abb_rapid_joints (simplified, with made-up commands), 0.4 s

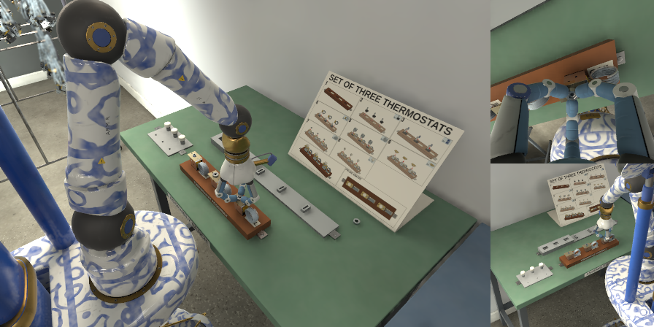R joints -48 13 -39 132 13 38 130, 379 66 913, 1 0 -100, -64 -76 -1, 13, tips 0 -15 132, 13 7 132, -12 7 132. Torso joints 512. Base. Camera 124 -490 1559, 34 68 -65, 89 -46 -2
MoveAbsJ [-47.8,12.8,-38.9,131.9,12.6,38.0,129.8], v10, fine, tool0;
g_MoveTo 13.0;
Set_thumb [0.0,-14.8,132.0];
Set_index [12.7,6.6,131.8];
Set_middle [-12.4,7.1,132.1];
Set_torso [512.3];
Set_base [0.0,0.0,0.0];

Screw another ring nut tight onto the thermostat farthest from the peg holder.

MoveAbsJ [-50.0,13.3,-41.3,131.9,13.6,38.2,142.6], v30, fine, tool0;
g_MoveTo 0.4;
Set_thumb [0.0,-10.5,129.5];
Set_index [7.1,4.1,128.5];
Set_middle [-6.3,3.1,128.0];
Set_base [0.0,-0.1,0.0];
